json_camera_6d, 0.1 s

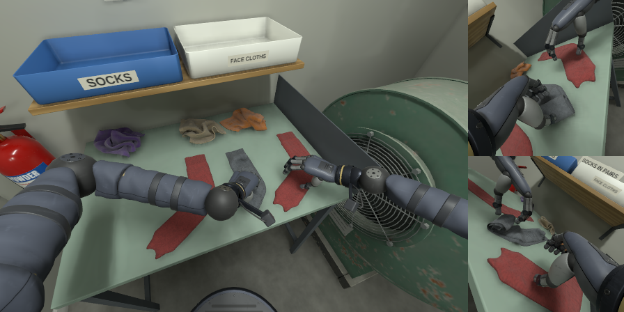R 209 77 655, -39 39 84, -73 -68 -2, 62, tips 15 8 124, 21 85 125, 4 85 125, -12 86 122, -28 88 109. L 52 124 617, 9 51 85, -45 79 -42, 43, tips 15 -18 125, 21 -76 125, 4 -76 125, -13 -76 122, -27 -77 109. Base. Head 0 49. Camera 1400, 0 -66 -75
{"right": {"position": [0.209, 0.077, 0.655], "rotation": [-0.561, 0.622, -0.546, -0.732, -0.681, -0.023], "gripper": 0.062, "thumb": [0.015, 0.008, 0.124], "index": [0.021, 0.085, 0.125], "middle": [0.004, 0.085, 0.125], "ring": [-0.012, 0.086, 0.122], "little": [-0.028, 0.088, 0.109]}, "left": {"position": [0.052, 0.124, 0.617], "rotation": [0.888, 0.346, -0.304, -0.451, 0.786, -0.423], "gripper": 0.043, "thumb": [0.015, -0.018, 0.125], "index": [0.021, -0.076, 0.125], "middle": [0.004, -0.076, 0.125], "ring": [-0.013, -0.076, 0.122], "little": [-0.027, -0.077, 0.109]}, "base": [0.000, 0.000, 0.000], "head": [0.000, 0.849]}

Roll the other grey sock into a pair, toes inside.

{"right": {"position": [0.210, 0.077, 0.655], "rotation": [-0.561, 0.622, -0.546, -0.732, -0.681, -0.022], "gripper": 0.062, "thumb": [0.015, 0.007, 0.125], "index": [0.021, 0.085, 0.125], "middle": [0.004, 0.085, 0.125], "ring": [-0.012, 0.086, 0.122], "little": [-0.028, 0.088, 0.109]}, "left": {"position": [0.047, 0.139, 0.618], "rotation": [0.887, 0.347, -0.303, -0.452, 0.782, -0.429], "gripper": 0.043, "thumb": [0.015, -0.018, 0.125], "index": [0.021, -0.076, 0.126], "middle": [0.004, -0.077, 0.125], "ring": [-0.013, -0.076, 0.122], "little": [-0.027, -0.077, 0.109]}, "base": [0.000, 0.000, 0.000], "head": [0.002, 0.846]}
